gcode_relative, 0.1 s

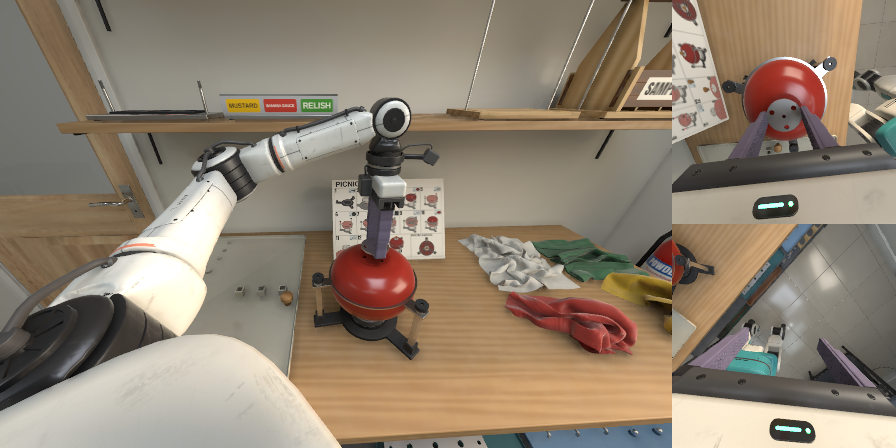R 336 -161 1258, 0 0 -100, 0 -100 0, 128. L 468 333 1095, 0 0 -100, -56 -83 0, 62. Base. Head 50 30. Camera 128 69 1388, 56 66 -50, 77 -64 0

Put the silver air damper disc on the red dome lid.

T2 G91 G1 X-0.6 Y-0.7 Z-2.1 A0.0 B0.0 C0.0 S51.9
